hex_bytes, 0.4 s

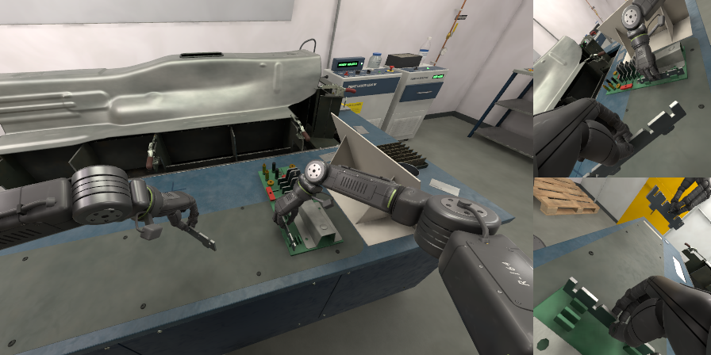R 61 531 399, 0 100 -1, -96 0 -28, 8, tips 12 29 104, 20 49 106, 5 50 106, -8 34 56, -18 33 50. L -183 390 288, 0 100 0, -51 0 -86, 0, tips 12 -33 104, 20 -45 105, 6 -45 105, -8 -36 47, -18 -35 43. Base. Head 0 40. Camera 1328, 0 65 76, 100 0 0

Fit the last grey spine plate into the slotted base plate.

800800800800800800FFF8018087F67F67D77F88017EA7F8800800800800800800800800800800800800FFF800800800800800800800800800800800800800800800800800800800800
